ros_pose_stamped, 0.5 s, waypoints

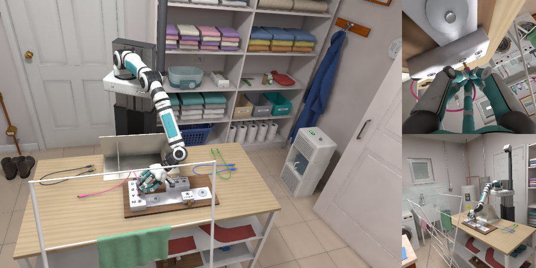R 686 307 102, 48 -63 -62, 44 -43 78, 9, tips 0 -11 145, 11 -4 145, 9 10 145, -9 9 145, -11 -3 145. Base. Camera 1565 613 1096, -82 -5 -57, -15 98 12
pose: {position: {x: 0.6863, y: 0.3074, z: 0.1022}, orientation: {x: 0.838, y: 0.325, z: 0.121, w: 0.421}}
gripper: {position: 0.0090}
thumb: {thumb_x: 0.0000, thumb_y: -0.0110, thumb_z: 0.1450}
index: {index_x: 0.0105, index_y: -0.0036, index_z: 0.1445}
middle: {middle_x: 0.0094, middle_y: 0.0096, middle_z: 0.1453}
ring: {ring_x: -0.0091, ring_y: 0.0094, ring_z: 0.1453}
little: {little_x: -0.0106, little_y: -0.0035, little_z: 0.1448}
base: {forward: 0.0000, left: 0.0000, turn_left: 0.000}

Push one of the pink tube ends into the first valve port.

pose: {position: {x: 0.6859, y: 0.3069, z: 0.0891}, orientation: {x: 0.837, y: 0.327, z: 0.117, w: 0.422}}
gripper: {position: 0.0000}
thumb: {thumb_x: 0.0000, thumb_y: -0.0086, thumb_z: 0.1435}
index: {index_x: 0.0064, index_y: -0.0027, index_z: 0.1424}
middle: {middle_x: 0.0041, middle_y: 0.0058, middle_z: 0.1423}
ring: {ring_x: -0.0039, ring_y: 0.0059, ring_z: 0.1423}
little: {little_x: -0.0066, little_y: -0.0023, little_z: 0.1427}
base: {forward: -0.0002, left: -0.0002, turn_left: 0.000}
